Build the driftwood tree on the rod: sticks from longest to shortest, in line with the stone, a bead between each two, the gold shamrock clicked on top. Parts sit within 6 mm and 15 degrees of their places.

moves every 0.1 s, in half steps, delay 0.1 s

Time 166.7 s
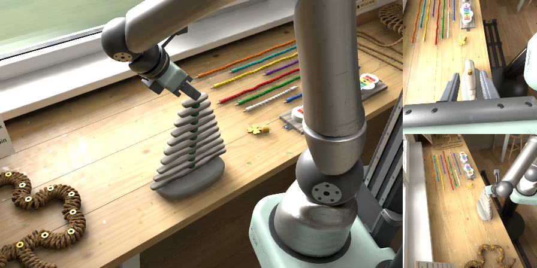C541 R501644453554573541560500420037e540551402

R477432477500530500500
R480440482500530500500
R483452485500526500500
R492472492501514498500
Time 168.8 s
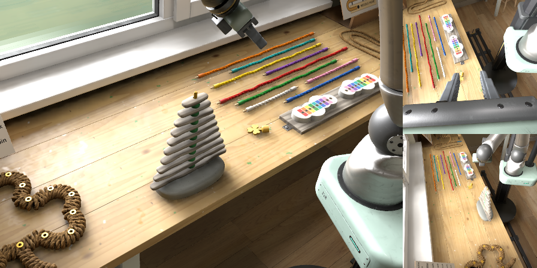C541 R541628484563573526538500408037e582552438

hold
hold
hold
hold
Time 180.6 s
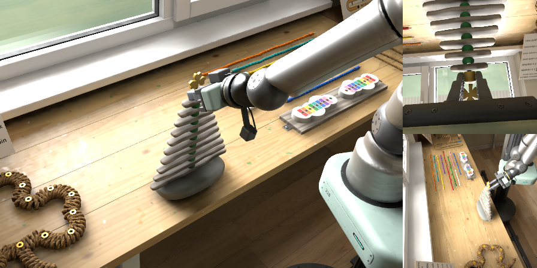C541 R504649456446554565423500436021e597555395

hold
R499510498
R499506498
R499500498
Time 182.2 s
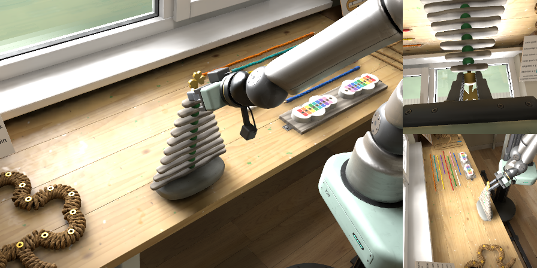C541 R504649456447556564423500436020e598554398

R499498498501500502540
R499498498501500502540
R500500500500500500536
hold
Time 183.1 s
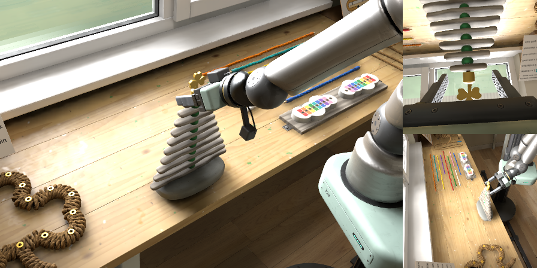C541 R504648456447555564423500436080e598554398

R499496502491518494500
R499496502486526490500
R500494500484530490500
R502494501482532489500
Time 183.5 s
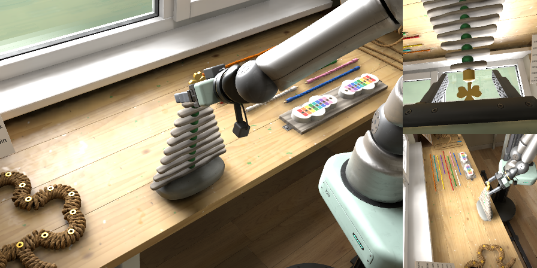C541 R504648456458562566415500447080e596552404

R501496498482532491500
R501496498481532493500
R501496498481530493500
R500496500481530495500
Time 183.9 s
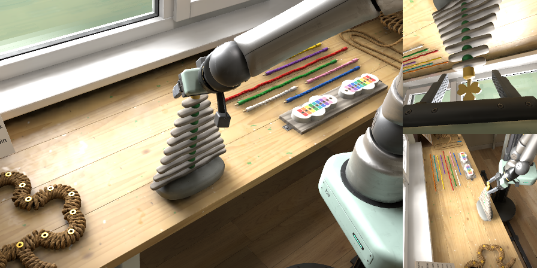C541 R504646456479573565405500469080e591553406

R499496502480532497500
R500496500480532497500
R500496500480532497500
R500498500480530499500
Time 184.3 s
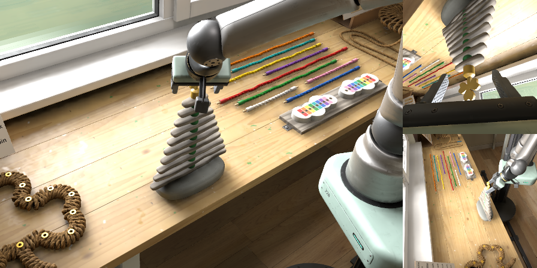C541 R504645456496583556400500492080e585554406

R502498501481530501500e477510494
R502498501481532503500e475512485
R500498500481532503500
R499498502480532505500
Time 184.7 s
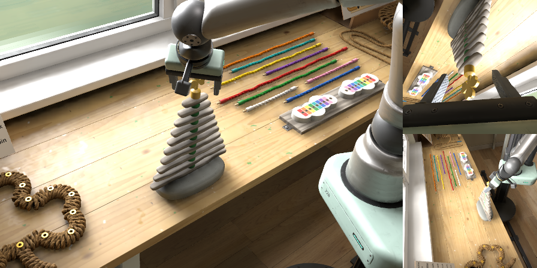C541 R504645456508591541402500519080e578557404

R500498500480532505500e482510497
R500498500482530506500
R498500499483530508500
R502500501483532510500
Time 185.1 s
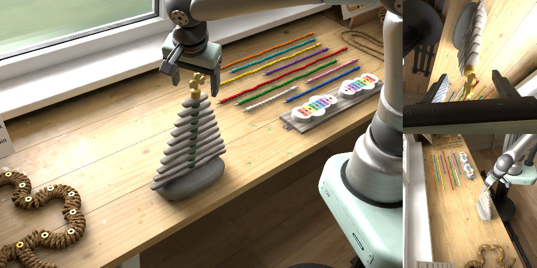C541 R504644456512596527408500539080e575558404

R502500501483532510500
R500500500483530510500
R500498500484530512480
R500500500484532512500
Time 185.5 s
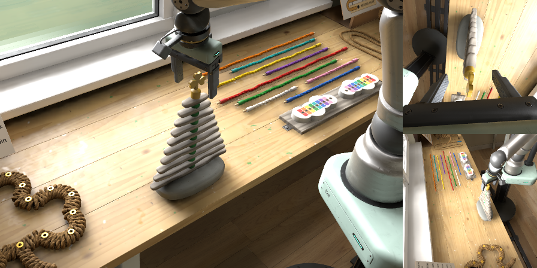C541 R504644456509599512420500560080e574558407

R500500500487528511460
R500500500491520510500
R501500498494512507500e511490513
R500500500
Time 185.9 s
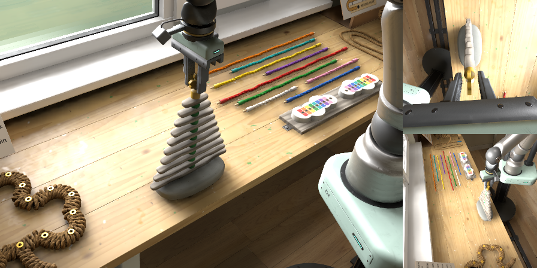C541 R504644456501600501434500575029e576556410

hold
hold
hold
hold
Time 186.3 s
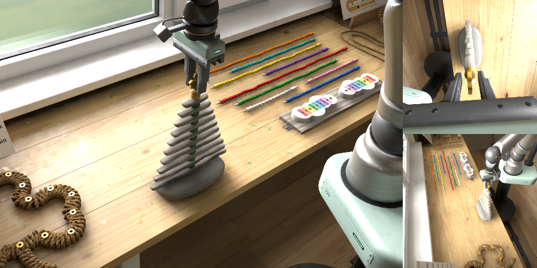C541 R504644456500600500436500577029e577555411

hold
hold
hold
R502500501500500500472
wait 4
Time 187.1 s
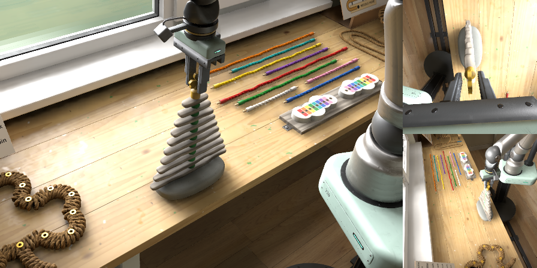C541 R505644456500600500436500577029e577555411

hold
hold
hold
R500502500
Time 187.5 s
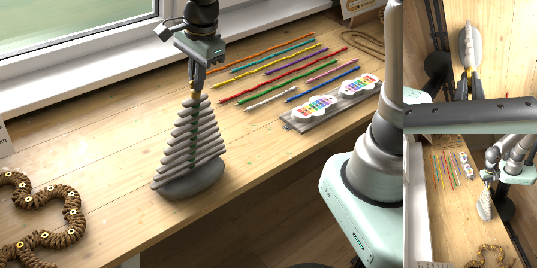C541 R504644456500600500436500577006e577555411

hold
R500504500
R500508500
R500510500
R500514500
R500516500
R500518500
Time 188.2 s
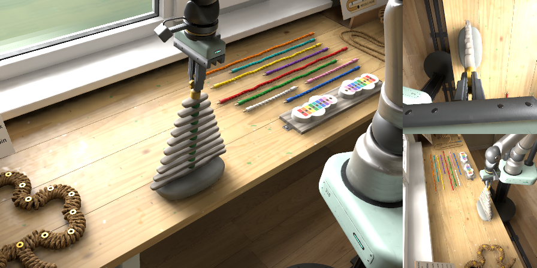C541 R504645456500600500436500577006e576555411

R500520500
R500522500
R500524500
R500524500
R498502501500500500500
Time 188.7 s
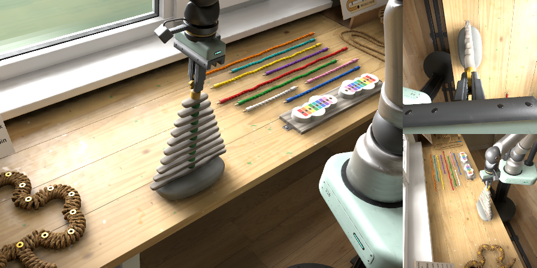C541 R504645456500600500436500576006e576556411

hold
R500502500
hold
hold
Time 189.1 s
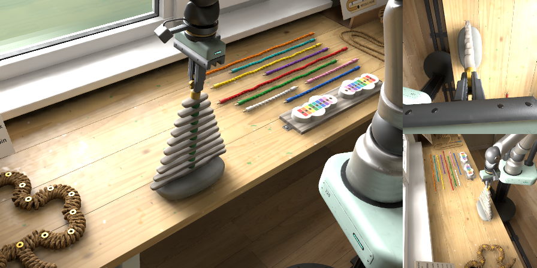C541 R504645456500600500436500577006e576556411

hold
R500498500501500498500
R500496500
hold
hold
hold
hold
hold
R500494500
R500492500
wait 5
R500500500500500500500
hold
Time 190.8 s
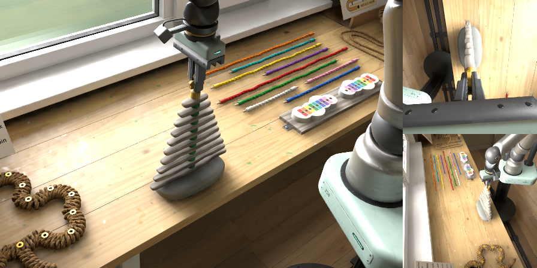C541 R504645456500600500436500576006e576556411

hold
hold
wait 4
R500500500500500500534
hold
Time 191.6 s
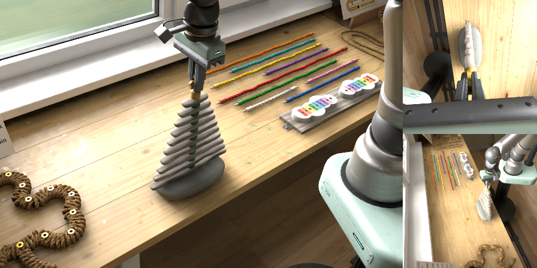C541 R504645456500600500436500576006e576556410

hold
hold
R500494500
R500472500
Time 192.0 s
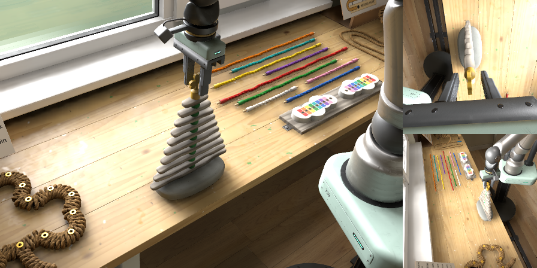C541 R504645456500600500436500576040e576556410

R500450500
R502434499e528488512
R506426493e535484517
R516428488e546482522
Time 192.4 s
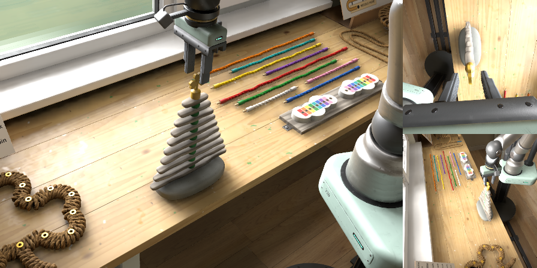C541 R504635456500600500435500576040e580554412

R526434480e556480529
R533450478e566478546
R537464477501500498500e574478588
R534476480e572486628
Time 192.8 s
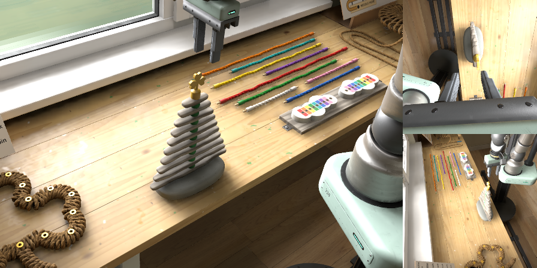C541 R509621452499600500435500576040e593549419

R529484485e554498626
R520490489e531504580
R510494492
hold
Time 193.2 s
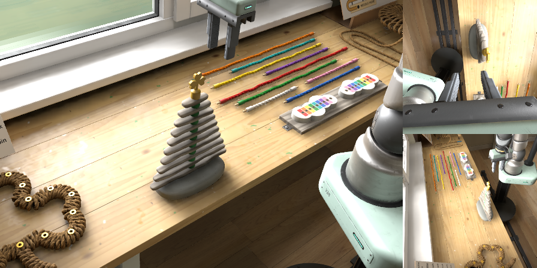C541 R516617448500600500436500577040e605548443

hold
hold
hold
hold
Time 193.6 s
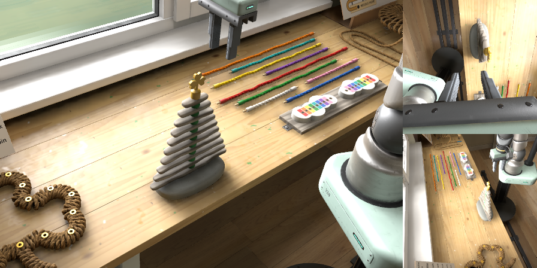C541 R516617448500600500436500576040e606548444

hold
hold
hold
hold
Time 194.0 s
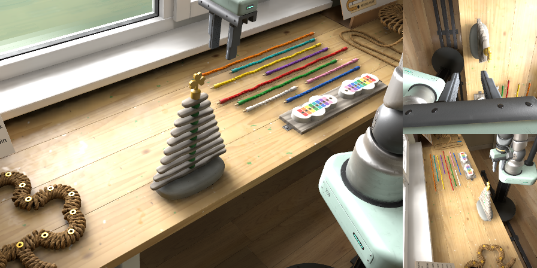C541 R516617448500600500436500576040e606548444

hold
hold
hold
hold
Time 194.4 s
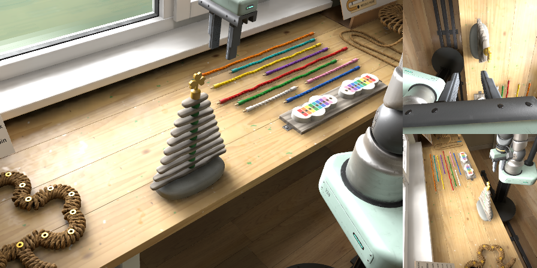C541 R516617448500600500436500576040e606548444

done
